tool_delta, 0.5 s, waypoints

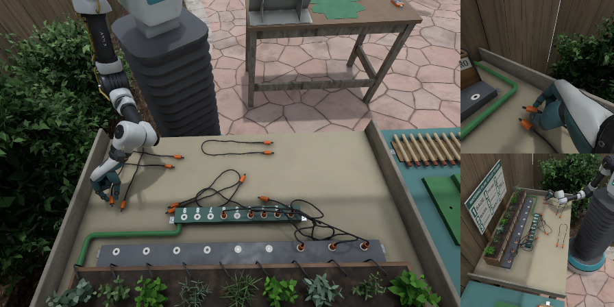R -421 703 318, 5 85 -52, -96 -10 -25, 3, tips 15 34 124, 16 59 126, 6 44 65, -10 41 58, -22 41 52. Base. Camera 758, -4 83 56, 100 4 0

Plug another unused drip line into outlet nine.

R535465487509489432498t501509497i501492497m500500500r500500500l500500501 B500500500
